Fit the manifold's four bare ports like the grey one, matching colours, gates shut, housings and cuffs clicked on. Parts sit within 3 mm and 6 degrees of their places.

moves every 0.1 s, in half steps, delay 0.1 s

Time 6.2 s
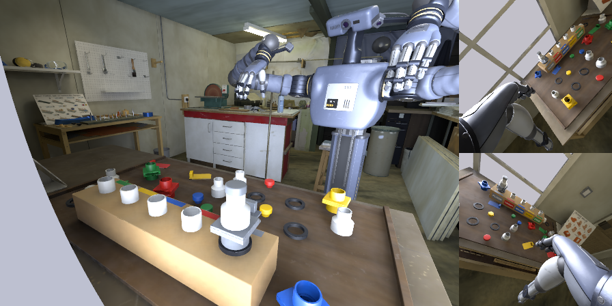C517 R524505458500600500428500430096t515488623i521606624m504606625r487607622l472604602e509484543 L600496379500600500572500570096t515512623i521394624m504394625r487393622l472396602e687483373

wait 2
Li501500500r500511501l500502501
Li502500500m501500500r500542494l502524507
Li502500500m502500500r502563467l506554496
Lr503551448l507561468
Ll504538454
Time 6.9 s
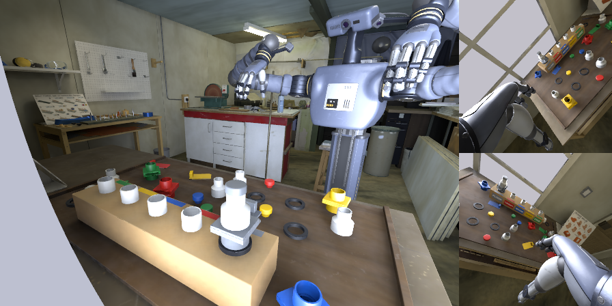C517 R524505457500600500428500430096t515488623i521606624m504606625r487607622l472604602e509484543 L600496379500600500572500570096t515512623i522395624m505394625r487422620l473411608e687483373

Ll502511463
Ll500500484
Lr500500495l501500494
hold
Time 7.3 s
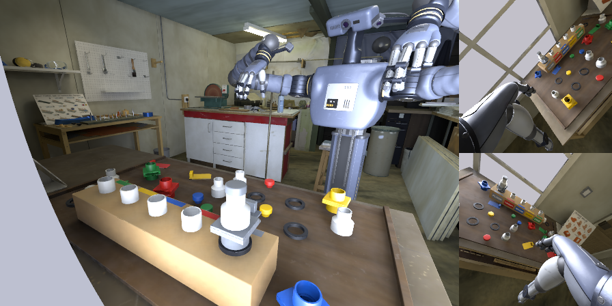C517 R524505457500600500428500430096t515488623i521606624m504606625r487607622l472604602e509484543 L600496379500600500572500570096t515512623i523394624m506394625r490460571l479461562e687483373

Ri501500500r500489501l500498501 Lr500499497
Ri502500500m501500500r500458494l502476507
Ri502500500m502500500r502437467l506446496
Rm502500500r503449447l507439468
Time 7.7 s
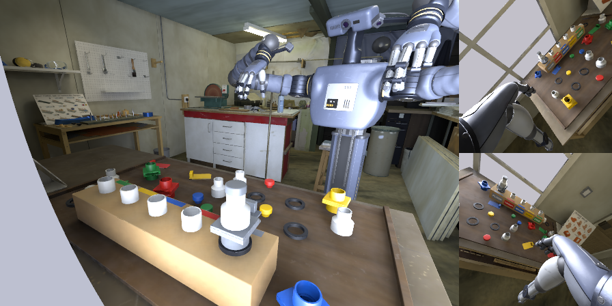C517 R524505457500600500428500430096t515488623i522605624m504606625r487590622l472598605e509484543 L600496379500600500572500570096t515512623i523394624m506394625r490460567l479461559e687483373

Rr502476456l505461455
Rr501496479l501489465
Rl500501483
Rr500500498
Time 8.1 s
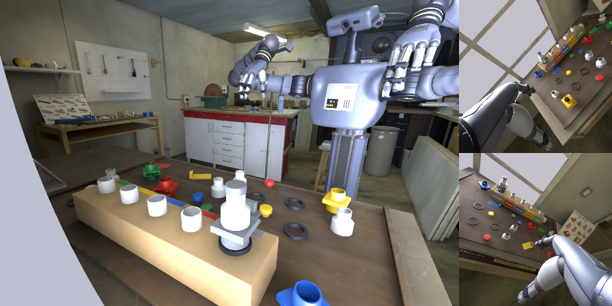C517 R524505457500600500428500430096t515488623i523606624m506606625r490539571l479538566e509484543 L600496379500600500572500570096t515512623i523394624m506394625r490460567l479461559e687483373

Rr500501496l501500497 B500500497
B500500488
Rr500500498 B500500475
R497500503r500500499 B500500463
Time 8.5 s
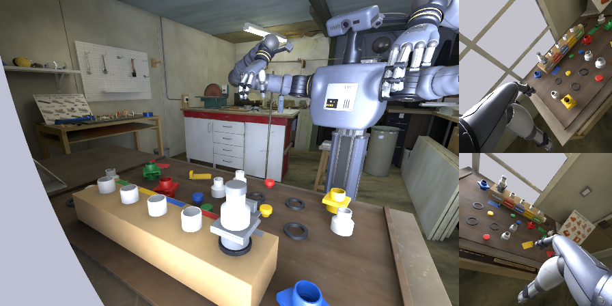C517 R524505459500600500427500431096t515488623i523606624m506606625r490540567l479539560e510484545 L599496379500600500573500569096t515512623i523394624m506394625r490460567l479461559e685483372

L495500503 B500500453
B500500443
B500500435
R502500502 L500498502 B500500430
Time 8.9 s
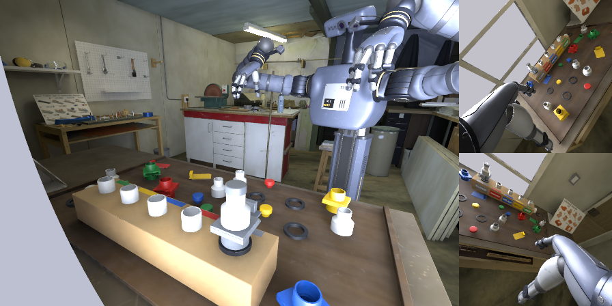C517 R519505473500600500420500440096t515488623i523606624m506606625r490540566l479539560e516485563 L584497385500600500580500560096t515512623i523394624m506394625r490460567l479461559e666483368

B500500426
B500500423
B500500422
B500500424
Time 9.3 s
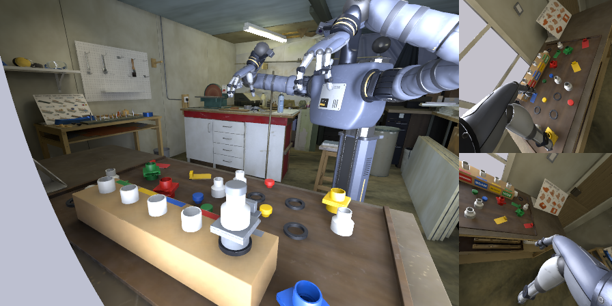C517 R515505504500600500408500461096t515488623i523606624m506606625r490540566l479539560e532485590 L557496403500600500592500539096t515512623i523394624m506394625r490460567l479461559e635483366

B500500428
B500500434
B500500441
B500500449
